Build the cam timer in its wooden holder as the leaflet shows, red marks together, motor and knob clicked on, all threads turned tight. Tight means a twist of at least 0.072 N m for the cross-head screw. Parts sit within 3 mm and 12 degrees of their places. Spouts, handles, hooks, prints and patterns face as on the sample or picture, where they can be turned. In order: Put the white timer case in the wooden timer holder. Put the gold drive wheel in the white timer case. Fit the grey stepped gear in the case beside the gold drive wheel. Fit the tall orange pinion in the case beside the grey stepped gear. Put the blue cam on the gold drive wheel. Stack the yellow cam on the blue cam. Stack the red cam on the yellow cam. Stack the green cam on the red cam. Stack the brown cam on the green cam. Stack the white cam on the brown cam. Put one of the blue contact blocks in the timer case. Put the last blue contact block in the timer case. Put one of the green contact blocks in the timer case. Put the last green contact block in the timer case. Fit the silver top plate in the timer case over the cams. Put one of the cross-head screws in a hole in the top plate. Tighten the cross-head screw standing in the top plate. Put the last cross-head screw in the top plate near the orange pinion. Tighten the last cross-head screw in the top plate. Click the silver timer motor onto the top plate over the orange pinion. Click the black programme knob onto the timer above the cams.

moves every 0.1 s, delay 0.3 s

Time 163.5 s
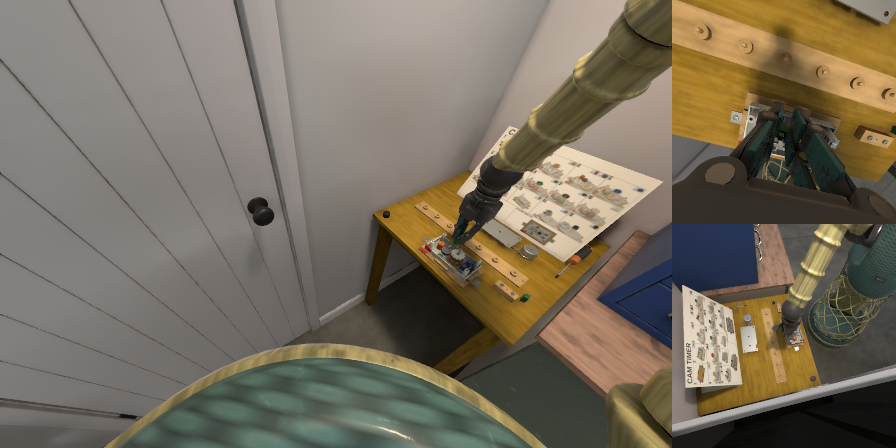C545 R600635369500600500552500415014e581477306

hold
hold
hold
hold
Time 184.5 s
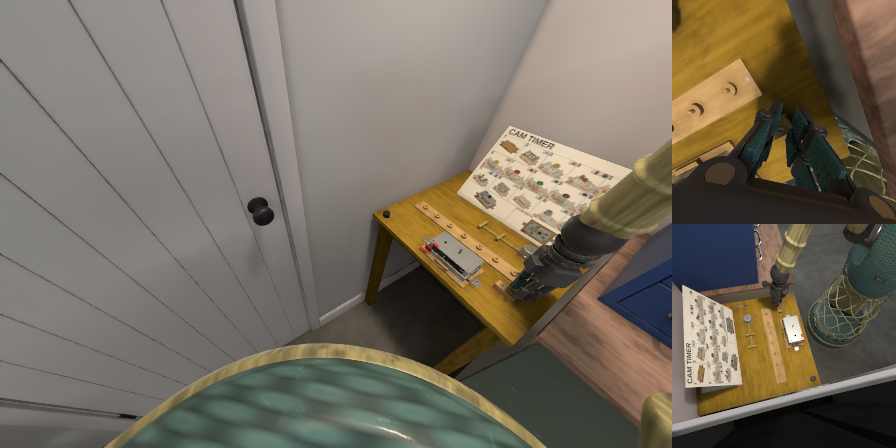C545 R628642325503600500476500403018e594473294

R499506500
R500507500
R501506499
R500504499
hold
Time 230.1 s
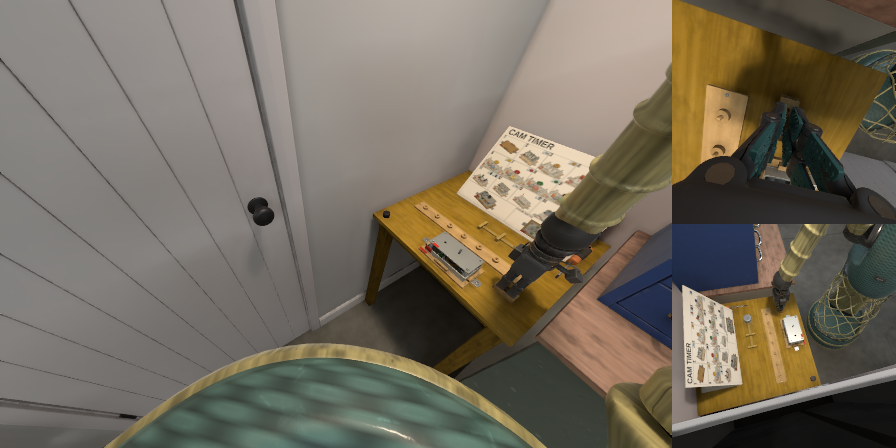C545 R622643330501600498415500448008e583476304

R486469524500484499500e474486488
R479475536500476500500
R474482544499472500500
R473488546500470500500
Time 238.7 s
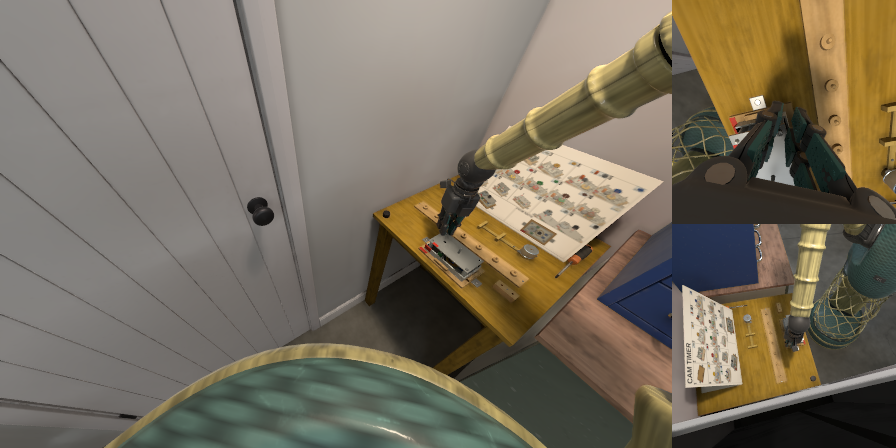C545 R591636380501600502597498523015e612488302

R498502494499449500500e536522490
R499502495500458500500e530520491
R499502496500471500500
R500502498500487500500
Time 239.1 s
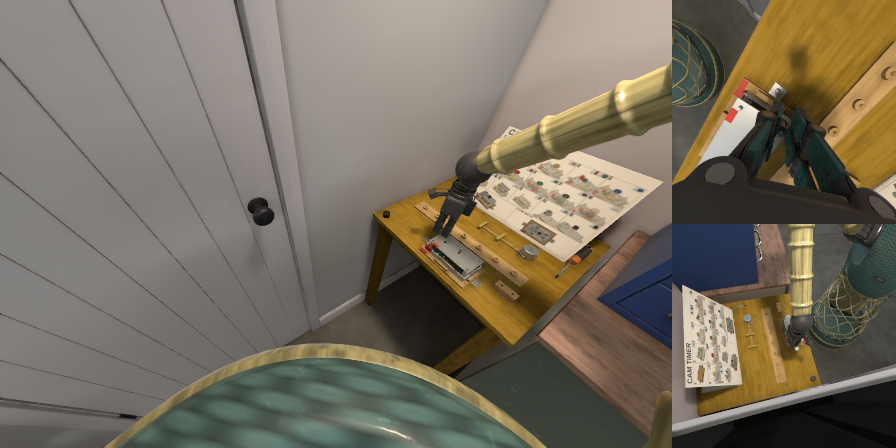C545 R589636378500600502547498588015e628496298

hold
hold
R500500500
R500499500500500500493
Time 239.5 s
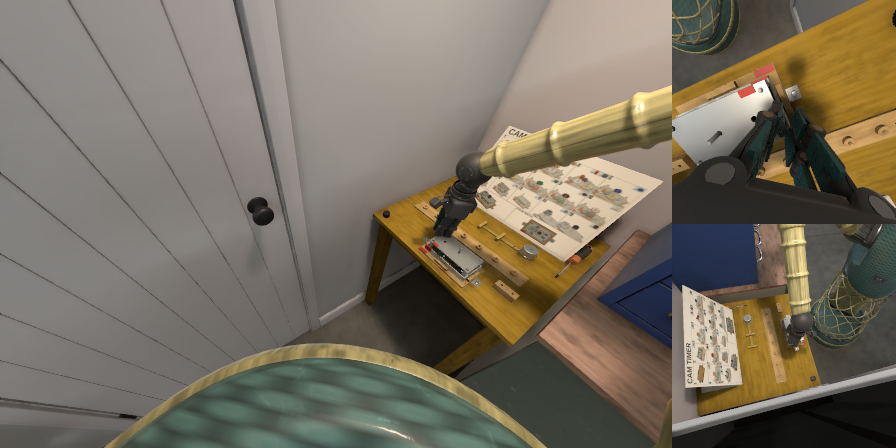C545 R588636377500600502513498599016e633500296

R499499500
hold
hold
R499500500500503500500
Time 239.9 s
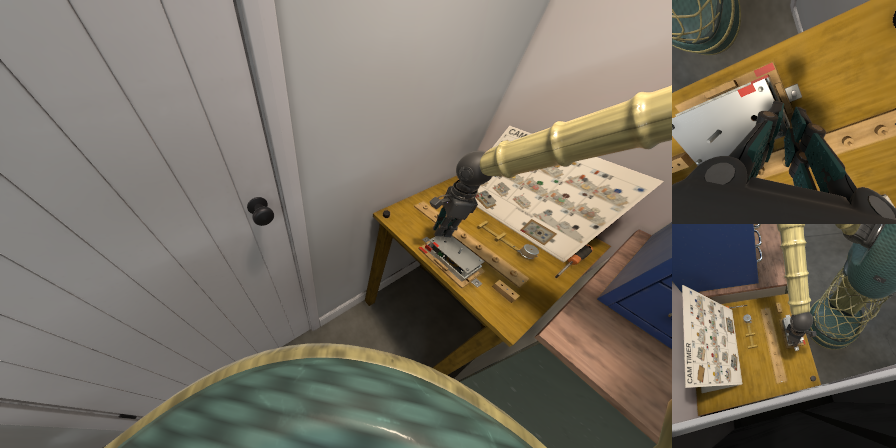C545 R588636377500600502513498599009e633499296

R499500502500515500500
R500500504500529500500
R501500505500543500500e476484507
R502500505501552500500
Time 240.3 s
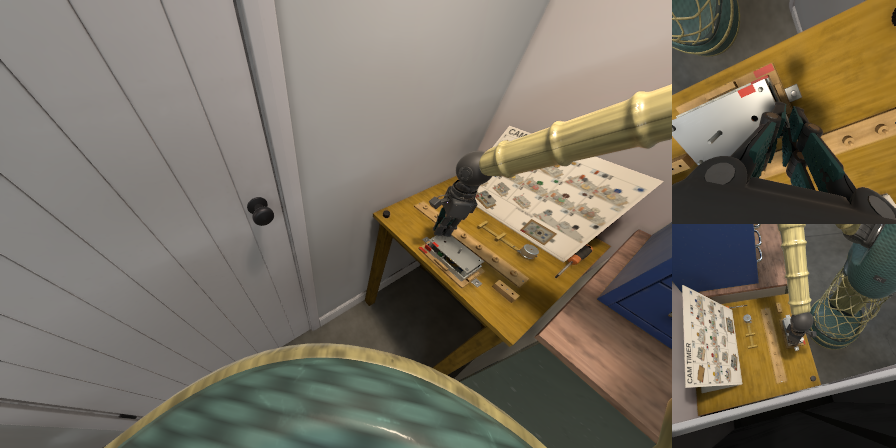C545 R588636377500600502522498597009e631498297

R504500505501556500500
R505500504500557500500
R507499502500558500500
R508499501500557500500e460484509
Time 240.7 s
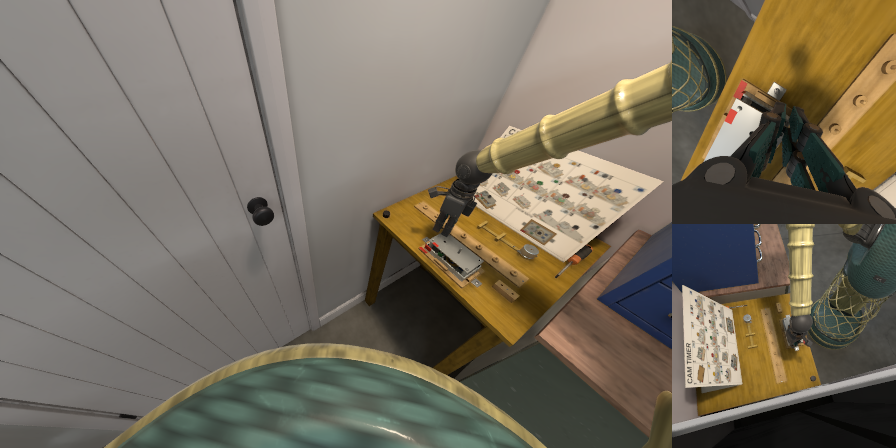C545 R589636379500600502582498558009e618490301

R507499500500557499500e461487509
R506499498500557499500e460488509
R505499497500557500500
R505499496500557500500
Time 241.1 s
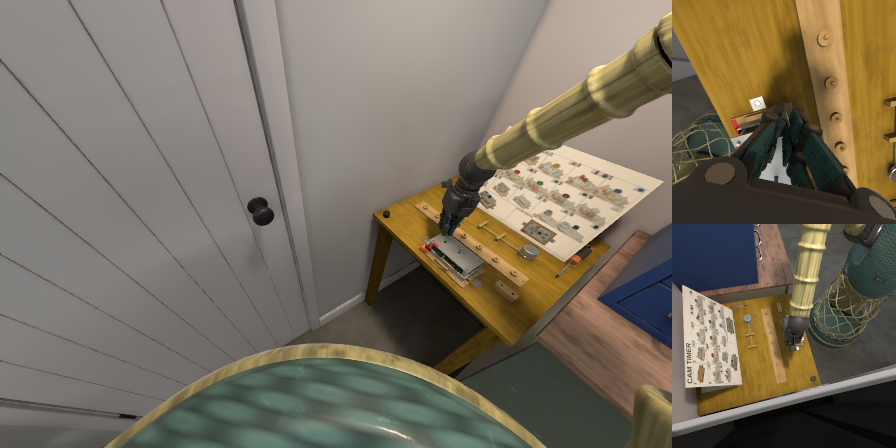C545 R593636380502600501594499465009e601484305

R504499494500557499500
R503499493500557499500
R501499493500557500500
R500499493500556500500e464499507
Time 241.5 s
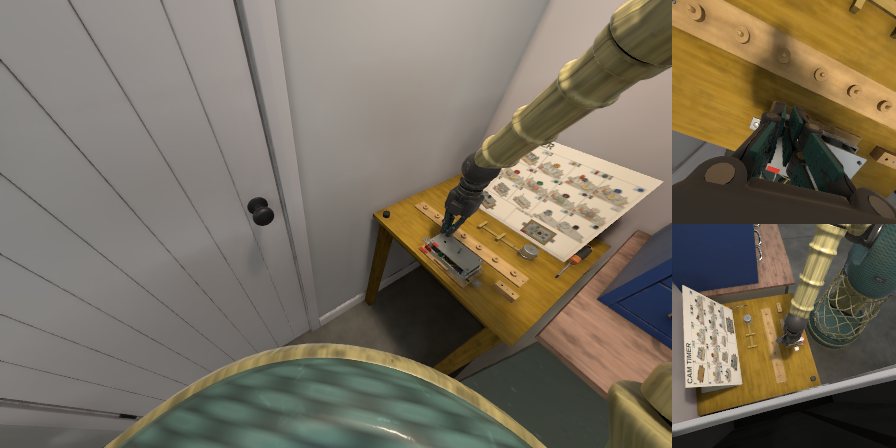C545 R595636377502600500535499406009e583480309

R498500493500556500500
R497500493500557500500
R495499494500557500500
R494499495500555500500
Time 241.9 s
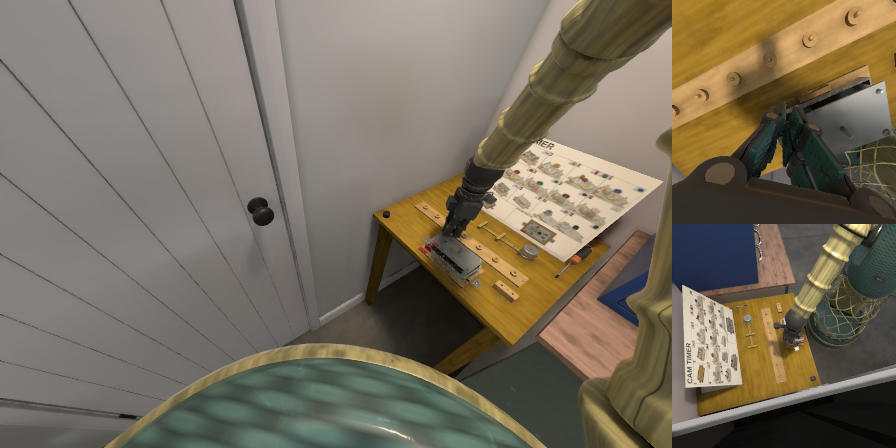C545 R595636375502600499462500408009e566480313

R494499496500547500500
R495500498500537500506e474507505
R498500499499521500500
R499500500
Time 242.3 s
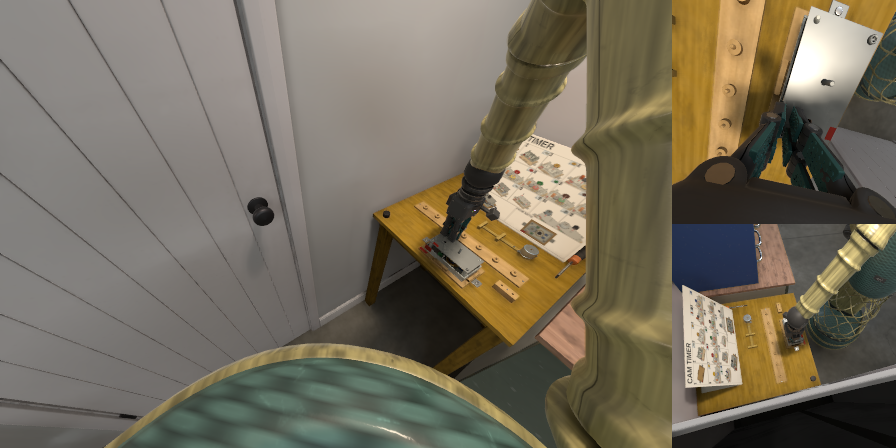C545 R593636373500600499407500463009e549483316

R499500500500500500500
R500500500500497500500
R502498500500485500500
R503498501500471500500
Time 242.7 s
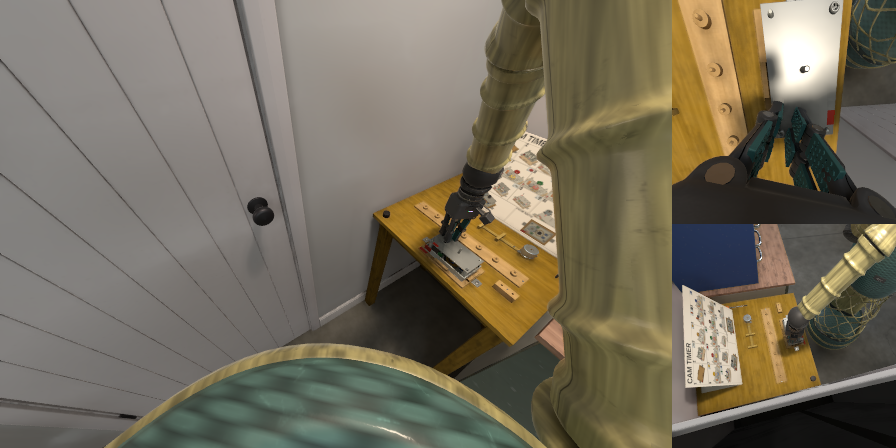C545 R592636373500600498402500481015e545484317

R505498502500457500500
R505499504500448500500
R505499505500444500500
R504499506500443500500e544495491
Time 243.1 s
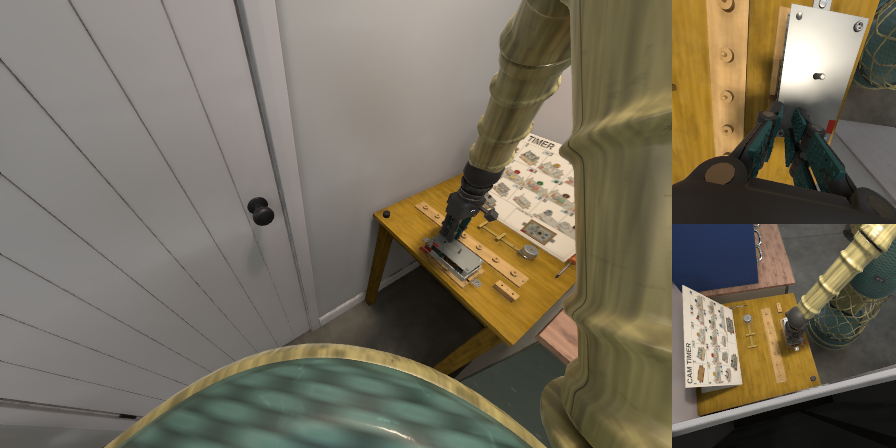C545 R594636373501600498417500444015e553481315

R502499507500443500500e544497491
R501499507500443500500e542500492
R499500507500443500500e540502492
R497500506500443500500e540503492
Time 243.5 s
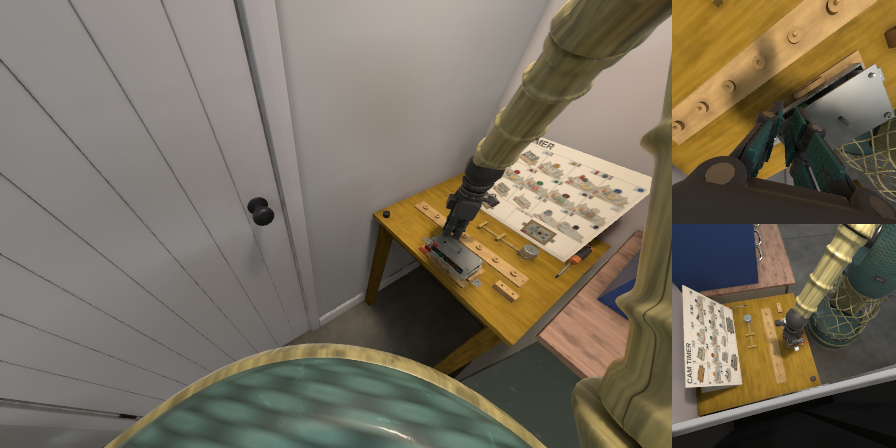C545 R595636376502600499498499400015e571479311

R496500505500443500500e539505492
R495500505500444500500e540507491
R494500504500444500500e541509491
R493500502500443500500e541511491
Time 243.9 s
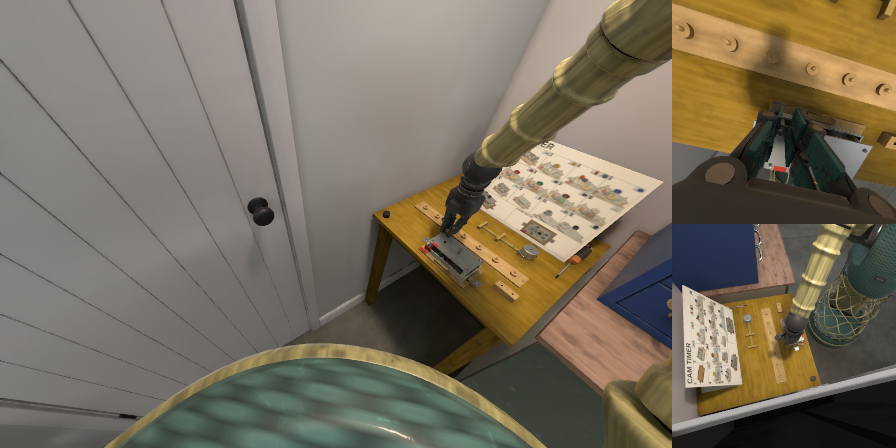C545 R594636379502600501567499426015e588481308

R493500501500443500500e541513491
R493501499500443500500e541516491
R493502498500443500500e542518491
R494502496500443500500e541521490
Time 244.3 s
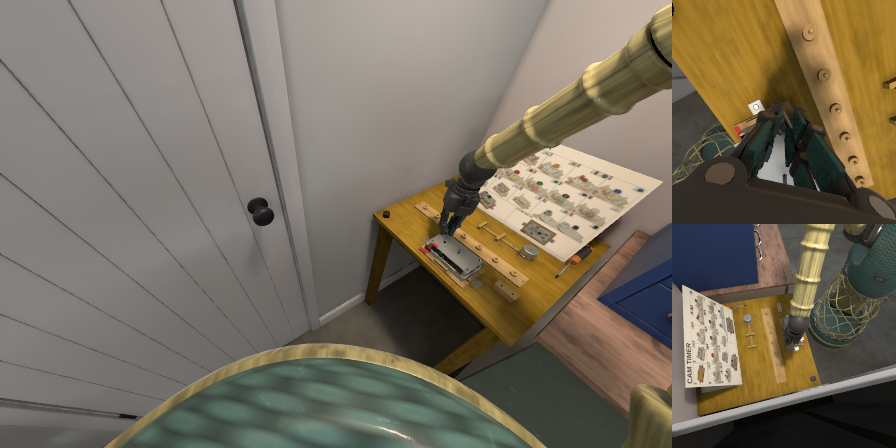C545 R592636380502600502600498502015e606485304

R495501495500443500500e540522489
R496500494500445500500e538522489
R497500495500453500500e531520492
R498500496500464500494e523516494
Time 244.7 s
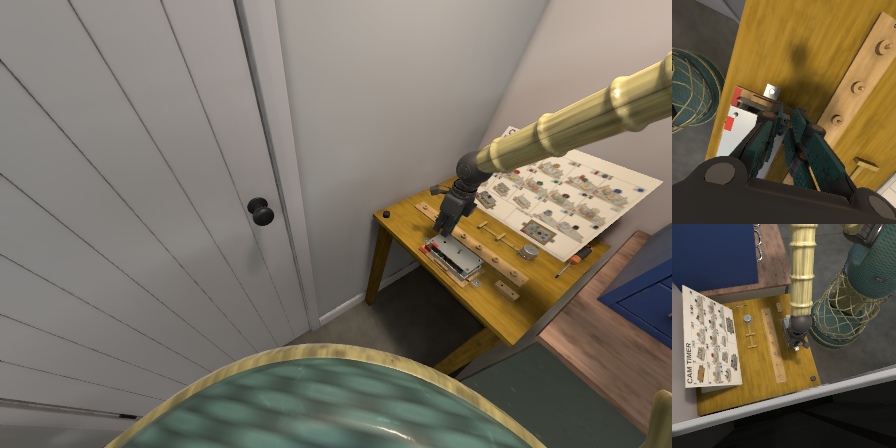C545 R589636379500600502564498577015e623493299

R498500498500480500500e513509496
R499500499500493500500
R499499500500499500497
hold
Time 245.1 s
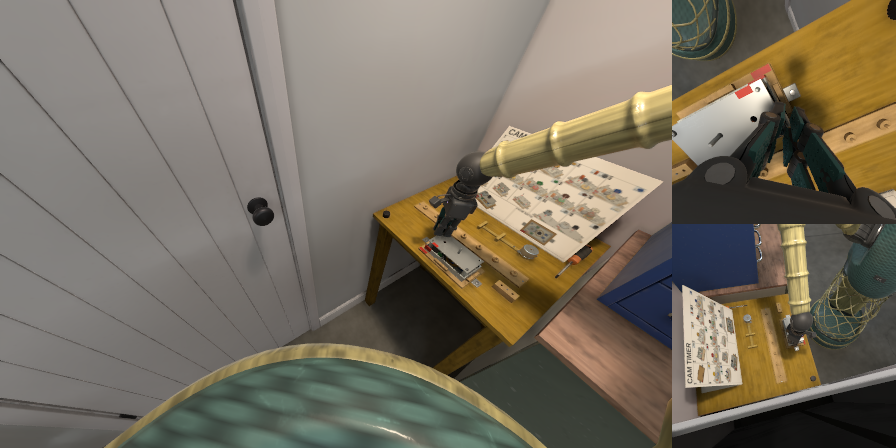C545 R588636377499600502515498599009e633500296

hold
R499499501500503500500
R499499502500514500500
R499499504500528500500
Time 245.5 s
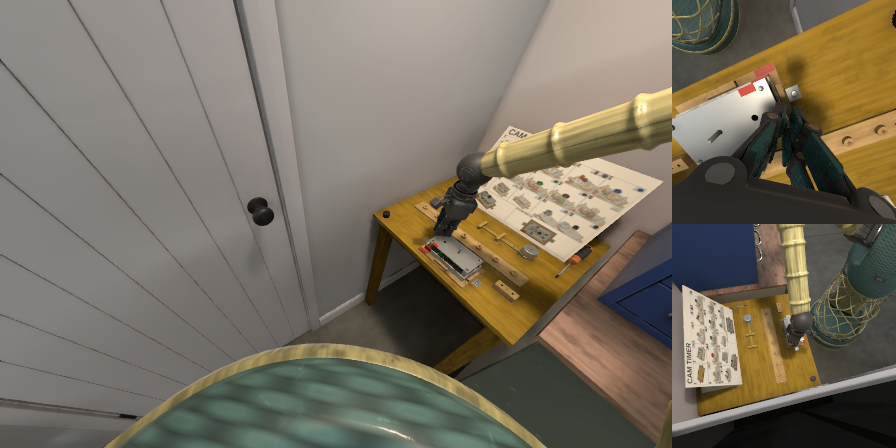C545 R588636377499600502514498599008e633500296

R500499505500543500500
R502500506500553500500e467481510
R504500506500557500500
R505500505500558500500
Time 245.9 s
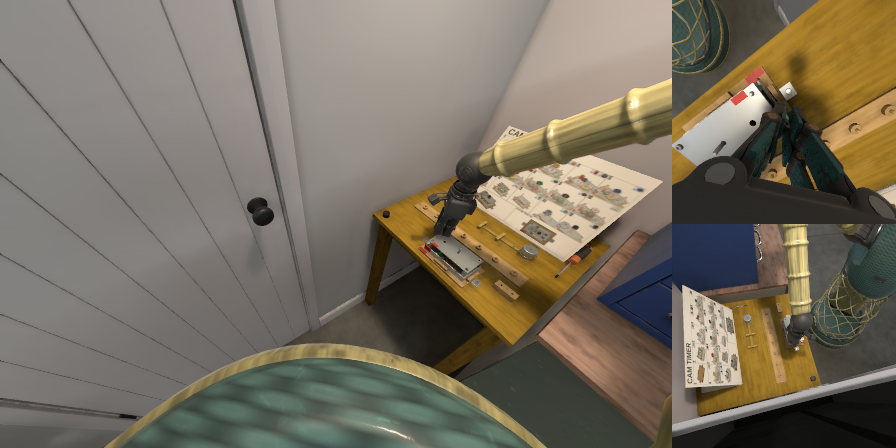C545 R588636378500600502550498586008e626495299

R506499504501558500500
R506499503501558499500e458483510
R506499501501558499500e458486510
R506500500500558500500e457488510
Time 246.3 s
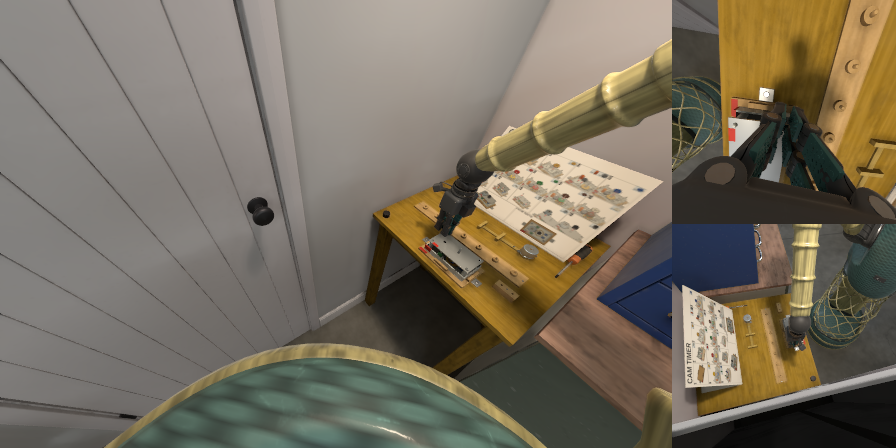C545 R591636380501600502600499508008e610487303

R506500498500558500500e457490510
R505499497500558499500e457491510
R505499495500558499500
R504499494500557499500
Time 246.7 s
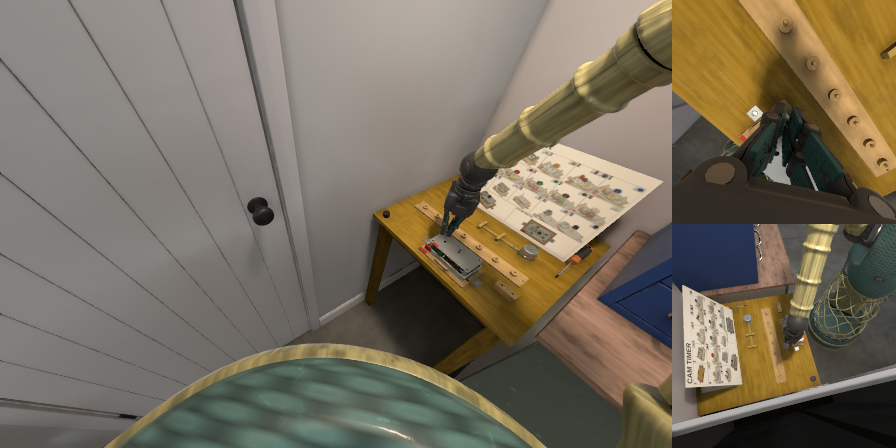C545 R594636379501600501578499438008e593482307

R502499493500557499500
R500499493500557499500
R498499493500557499500e460501508
R497500493500557500500e461503507
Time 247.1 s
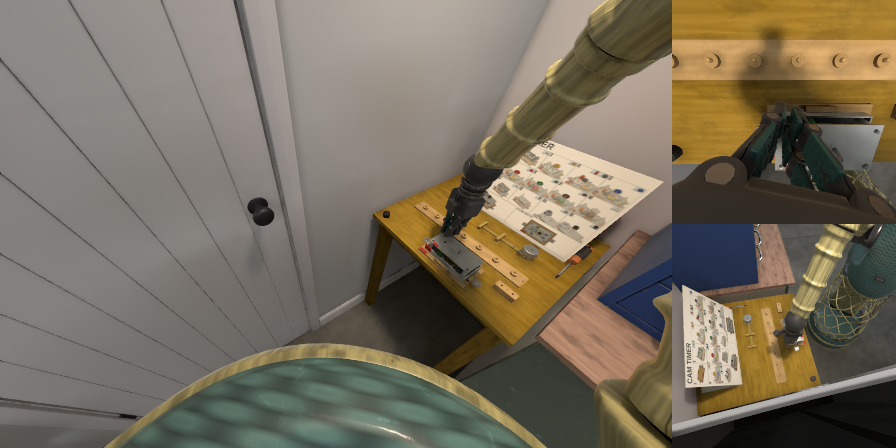C545 R595636376502600499493499400008e576480311

R496500494500557500500e458505508
R495499495500555500500e458507509
R495499496499547500500e463507508
R496499498499537500500
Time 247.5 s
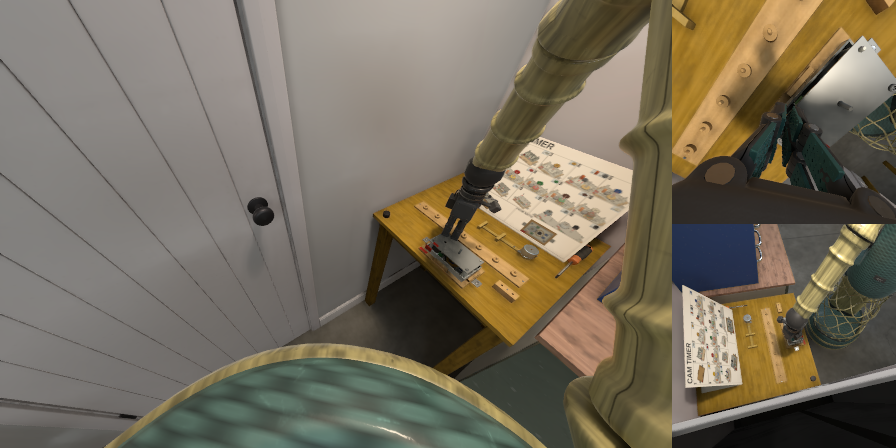C545 R594636374501600499427500432008e558481315

R497500498500521500500
hold
hold
R500500500
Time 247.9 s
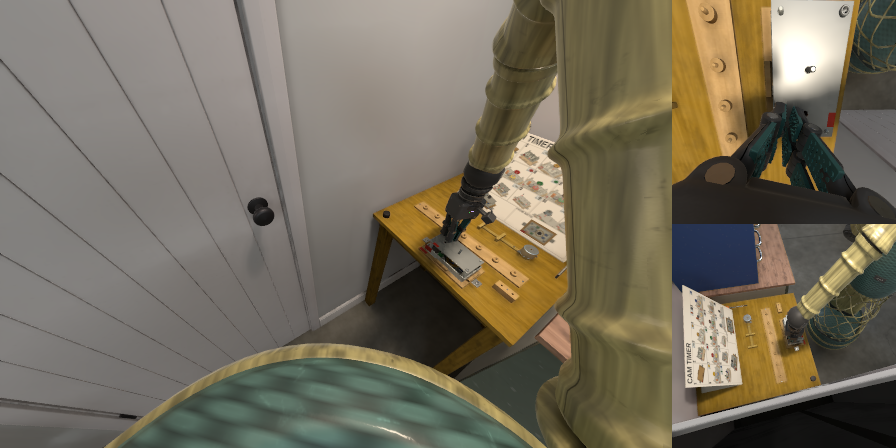C545 R592637373500600499402499481008e546483317

R500500500499499500507
hold
hold
hold
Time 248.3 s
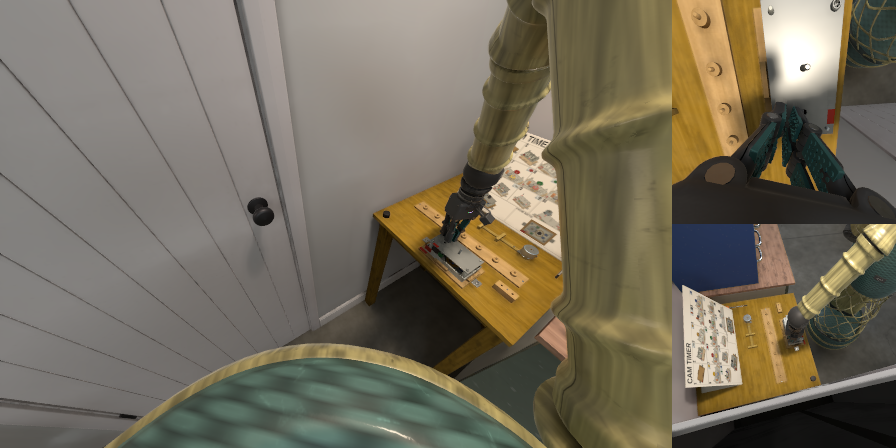C545 R592637373500600498402499481012e546484317

R500499499500498500500
R502498500500486500500
R504498501500471500500
R504499503500457500500
R504499504500447500500
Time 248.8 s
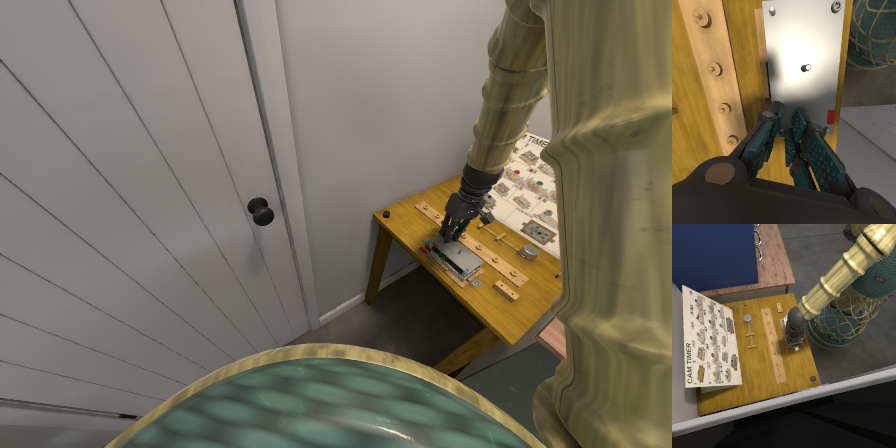C545 R593636373500600498404499473015e548483317

R504498506500444500500e543493490
R503498507501443500500
R502499507500443500500
R501500506500443500500
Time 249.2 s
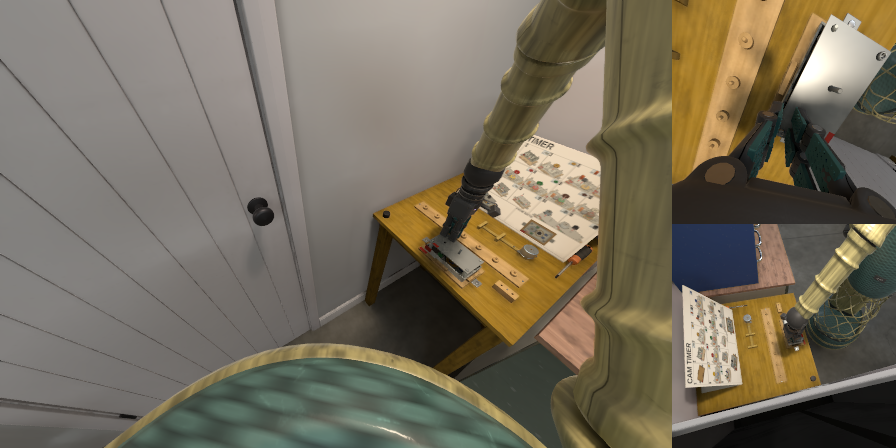C545 R594636374501600498439499421015e563480313

R499500506500443500500
R498500506500444500500e542503491
R497500506500444500500
R495500505500443500500
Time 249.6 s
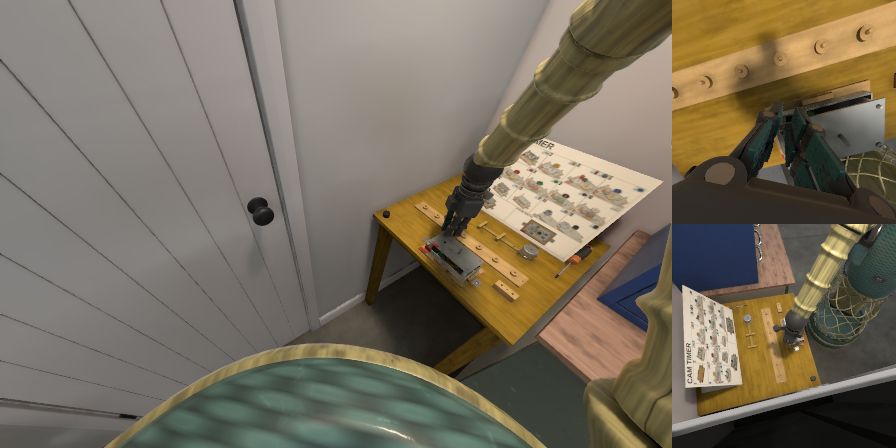C545 R595635377502600500530499405015e580479309

R494500504500443500500
R493500502500443500500
R493501501500443500500e543514490
R493501499500443500500e544517490
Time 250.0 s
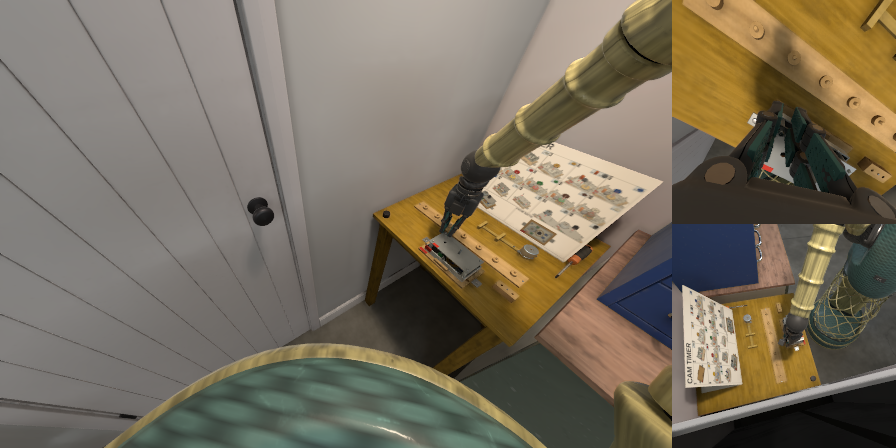C545 R593636379502600501587499451015e597482306

R493501498500443500500e543518490
R494501496500444500500e541520491
R495501495500444500500e540522490
R496501494500445500500e537523490
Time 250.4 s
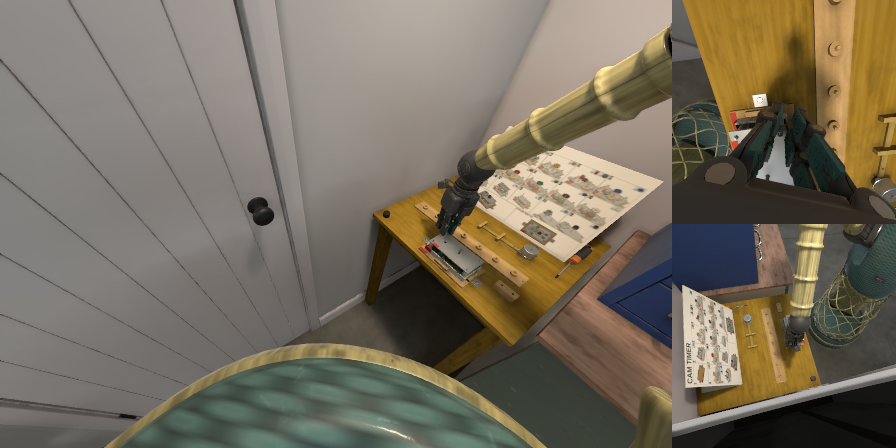C545 R590636380501600502594498534015e615489301

R497501495499452500500e531520491
R498500496500463500493e523516493
R499500498500480500500
R499500499500493500500
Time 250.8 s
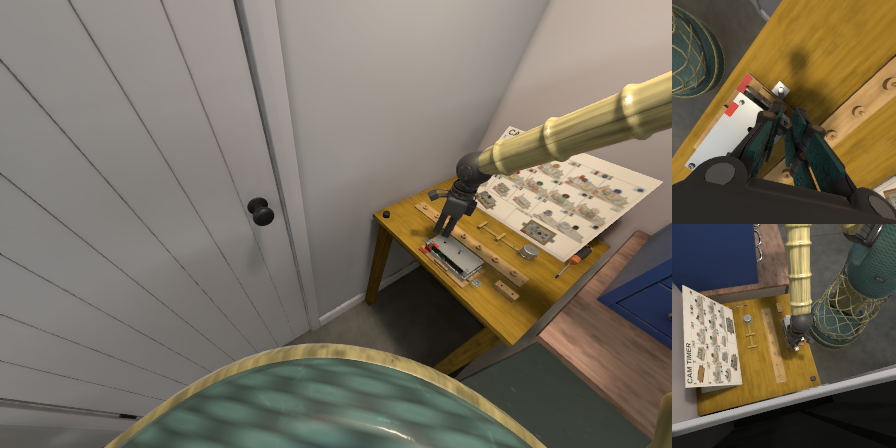C545 R589636378500600502539498592015e630498297

hold
R499500500500503500500
R500500501500515500500
R500500504500529500500
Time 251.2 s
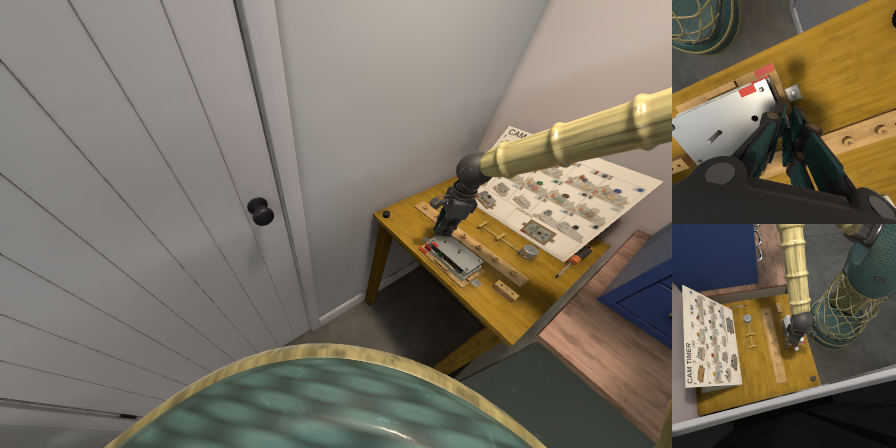C545 R588636377499600502513498599008e634500296

R500500505500543500500e475484508
R503500505500553500500
R505500505500556500500
R505500504501557500500
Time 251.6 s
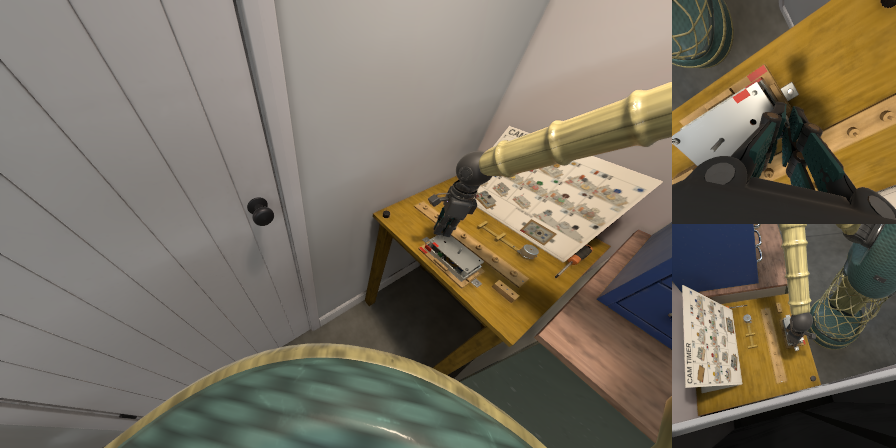C545 R588636378500600502542498591008e627496299

R506500502501557500500e460481510
R507500501500557500500e461484509
R507500500500557500500e459486510
R506500499500557499500e457488510
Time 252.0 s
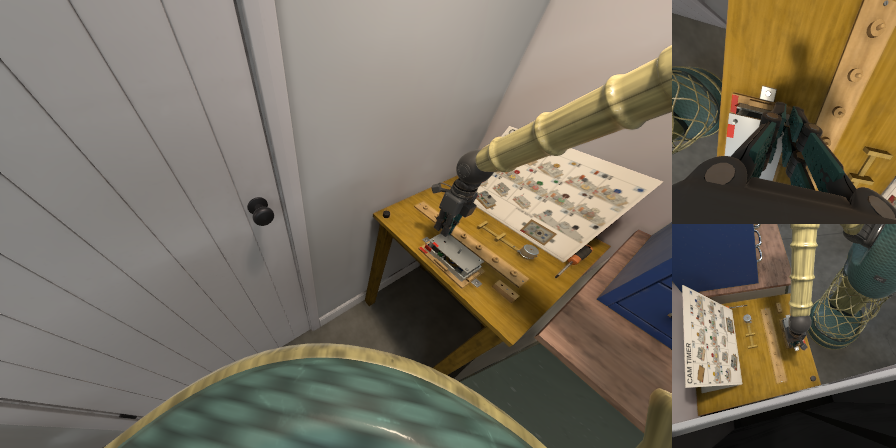C545 R591636380501600502598499518008e611487303

R506499497500557499500
R505500495500557500500
R503500495500557500500
R502500494500556500500
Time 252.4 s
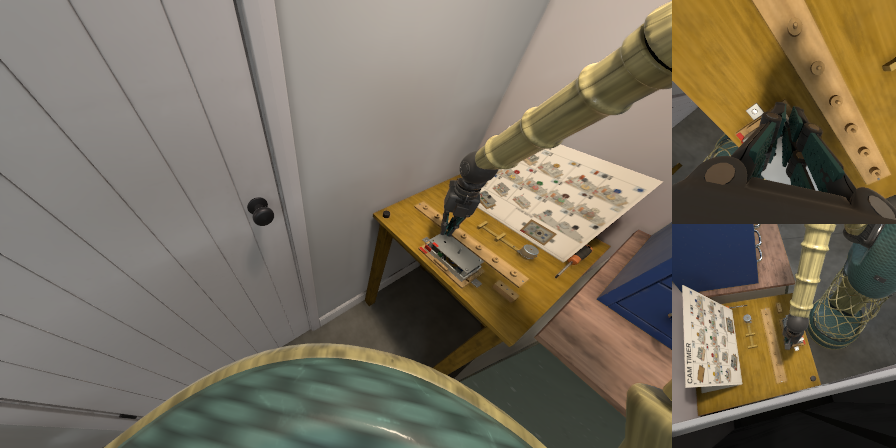C545 R594636379502600501584499446008e593482307

R502499493500556500500e461497508
R500499493499557500500e461499508
R498500493499557500500e459501509
R496500493500557499500e458502509
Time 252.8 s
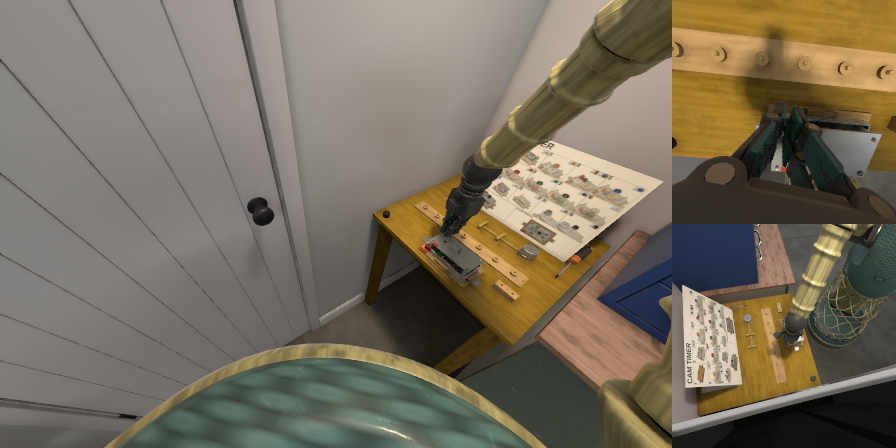C545 R595636377502600500514500401008e576480311

R495499493500557499500e458504508
R495499495500555500500
R495499497500547500500
R496499498500536500507
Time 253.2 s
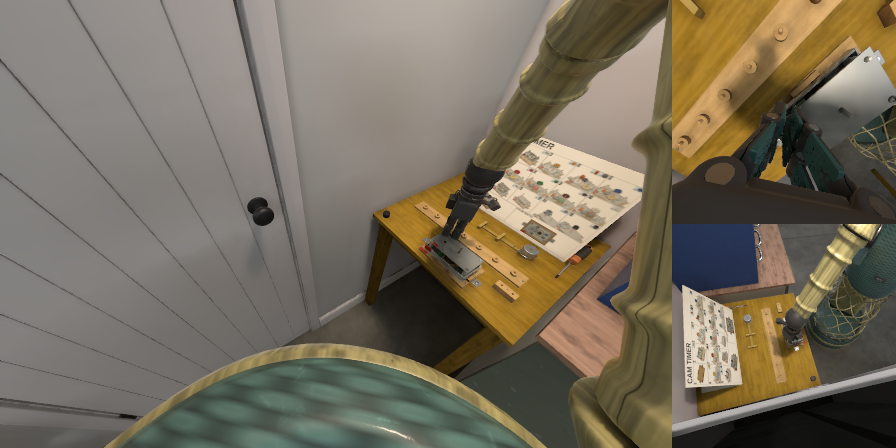C545 R594637374501600499434500425008e559481314

R497500499500521500500
R499500499
R500500500
R500500500499497500500
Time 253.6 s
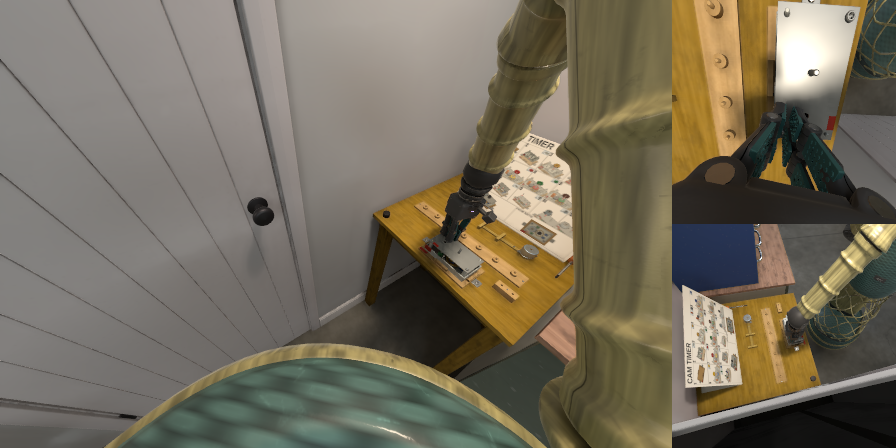C545 R593636373500600499402500479013e547483317

R501499501499485500500
R503498501500471500500
R505498502500457500500
R505498503500447500500
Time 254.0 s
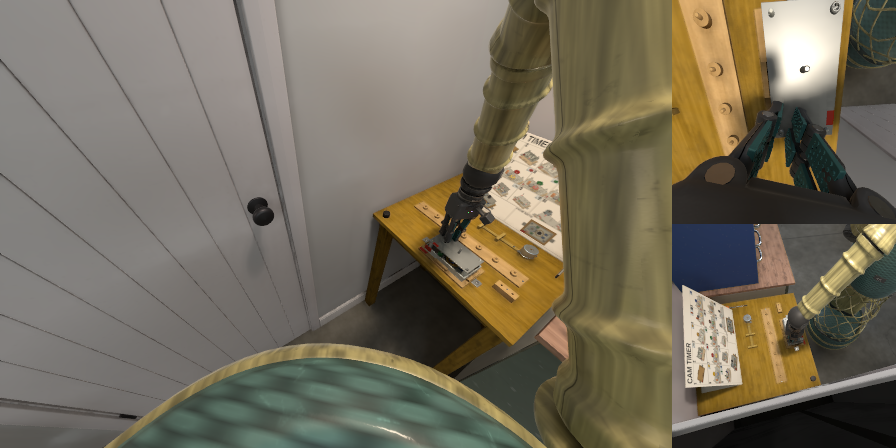C545 R592636373500600498403500477015e548483317

R504499506500443500500e545493490
R503499507500443500500
R502500507500443500500
R501500506500444500500
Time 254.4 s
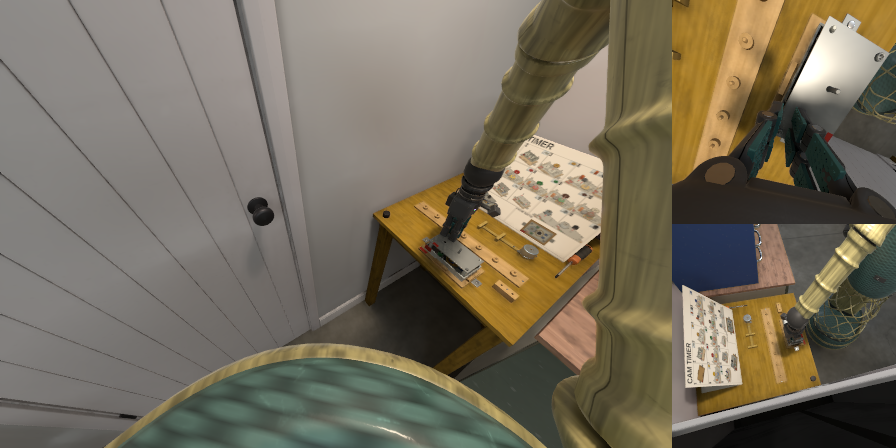C545 R594636374502600498439500421015e563480313

R499500506500444500500
R498499506500443500500
R497500506500443500500e543506491
R495500505500443500500e544508491
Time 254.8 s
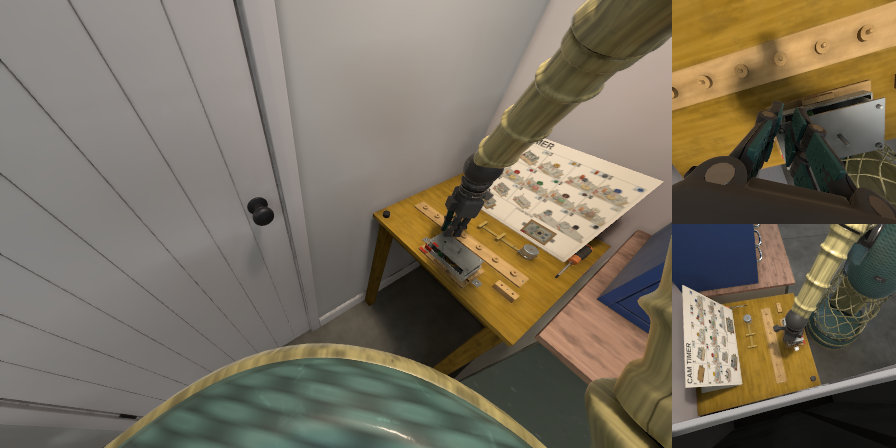C545 R595636377503600500530499404015e580480309

R494500504500443500500e542510491
R493500502500443500500e541512491
R493501501500444500500e541514491
R493501499500444500500e542516491
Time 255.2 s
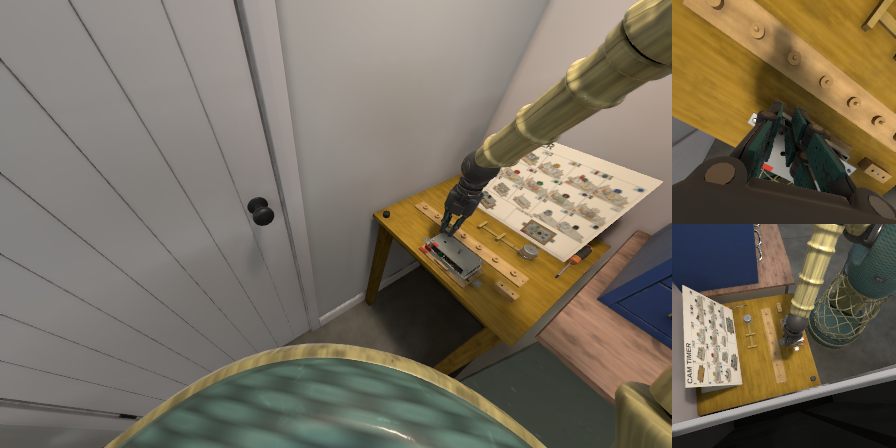C545 R593636380502600502592499461015e598483305

R493501498500443500500e542518491
R494501496500443500500e541521491
R495501495500443500500e539522490
R496501494500445500500e537523490
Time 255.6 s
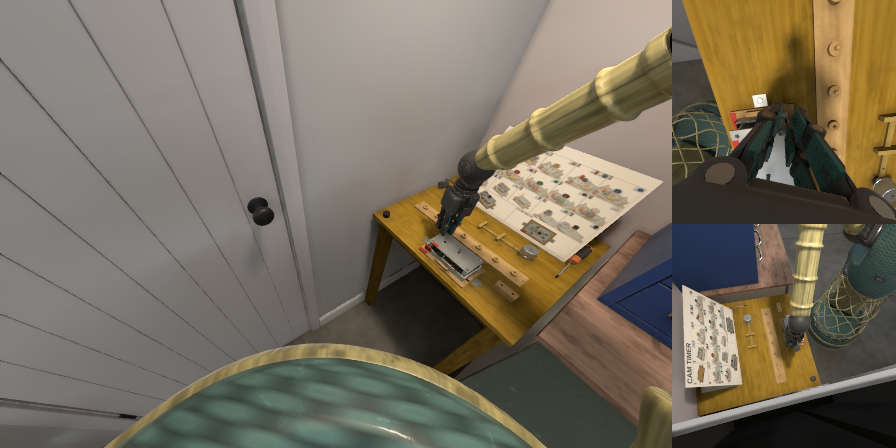C545 R590636380501600503590498543015e616489301

R497500495500453500500e531521491
R498500496500463500500e522516493
R499500497500479500500e512509496
hold
